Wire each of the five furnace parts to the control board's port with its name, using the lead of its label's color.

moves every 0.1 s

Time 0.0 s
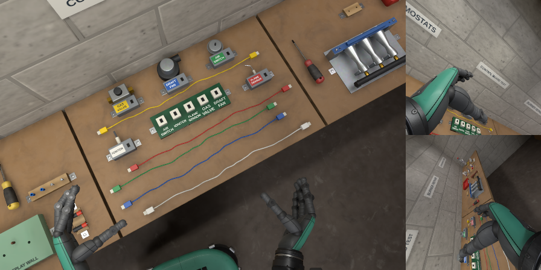C577 R547683254462513592587537531096t515488623i521606624m504606625r487607622l472604602e602710161 L446660245556513582580519442096t515512623i521394624m504394625r487393622l472396602e380719184

hold
R500497499 L500497499e503501502
R501491498e502494501 L501491497e510502506
R501484497501500500500e503487501 L502483496501500500500e515499506
R501478497e504481502 L502478497e517495504
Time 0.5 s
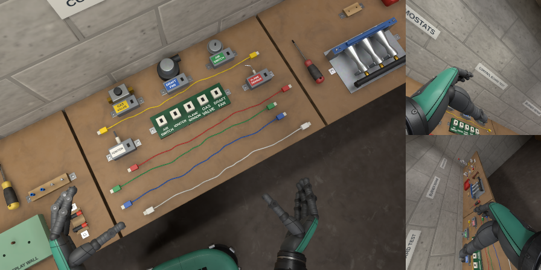C577 R547678254462512592587537531096t515488623i521606624m504606625r487607622l472604602e603707161 L447654244556512582579519442096t515512623i521394624m504394625r487393622l472396602e383719185

R501474497e504478506 L501474497e519491503
R500474499e504478508 L500474499e518489501
R500478500e503477505 L500477500e513488498
R500480500e503478502 L500480501e510488496
R500481500e503479502 L500482500e509489495
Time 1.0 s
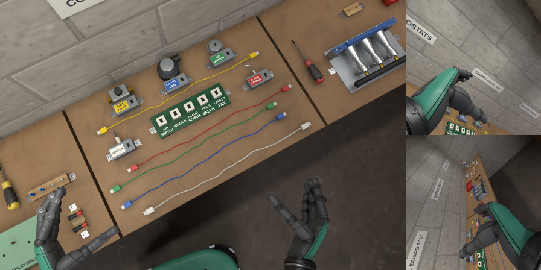C577 R548665253462512592587537531096t515488623i521606624m504606625r487607622l472604602e604695164 L447642243556512582579519442096t515512623i521394624m504394625r487393622l472396602e392712185

R500480500e503479503 L499481500e509488495
R499480500e502480504 L500480500e510487495
R499480500e502481505 L500480501e511487496
R500482501e502481503 L500482501e510488495
R500481501e502481504 L499481501e511487495
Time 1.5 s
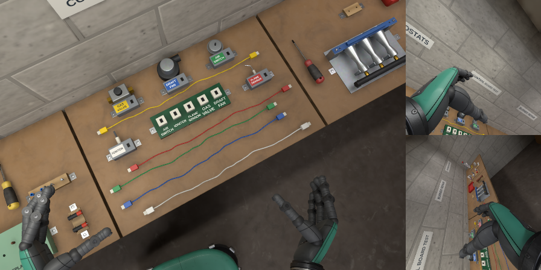C577 R548655253462512592587537531096t515488623i521606624m504606625r487607622l472604602e606685166 L447631243556512582579519442096t515512623i521394624m504394625r487393622l472396602e397705183

R499479501e501481505 L499480501e512487496
R499481501e501482505 L499482501e512488496
R500482501e501483506 L500482502e513488497
R499481501e500483506 L500481502e516488497
R499484502e501481502 L499484502e517491497
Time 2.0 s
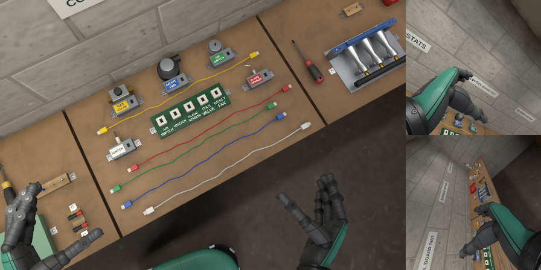C577 R547644254462512592587537531096t515488623i521606624m504606625r487607622l472604602e606675169 L447621244556512582579519442096t515512623i521394624m504394625r487393622l472396602e404698181

R499489502499500500500e502481497 L499491502499500500500e517496497
Re501489497 Le515502499
R500500500
L500500501
hold
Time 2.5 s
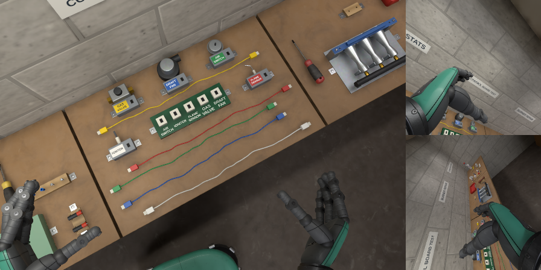C577 R547643255462513592587537531096t515488623i521606624m504606625r487607622l472604602e606670168 L446620245556513582579519442096t515512623i521394624m504394625r487393622l472396602e410698180

hold
hold
L500499499 B502496501
R500499500 B505489503
B510480505
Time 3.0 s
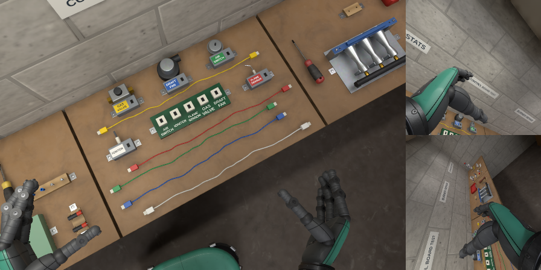C577 R548642256462513591587537532096t515488623i521606624m504606625r487607622l472604602e608670170 L447619246556513582580519443096t515512623i521394624m504394625r487393622l472396602e411698182

B514471507
B518462508
B521455510
B524450512
B527446513
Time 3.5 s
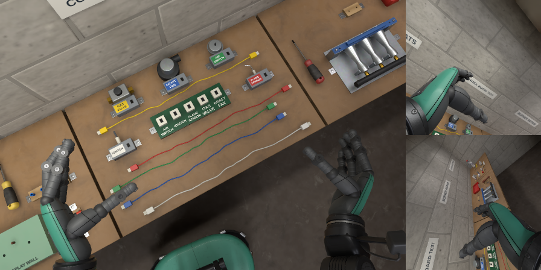C577 R561643277458513590586537535096t515488623i521606624m504606625r487607622l472604602e622670191 L461620263553513584582519446096t515512623i521394624m504394625r487393622l472396602e425698195

B529442514
B530439515
B530437515
B530437515
B530439514
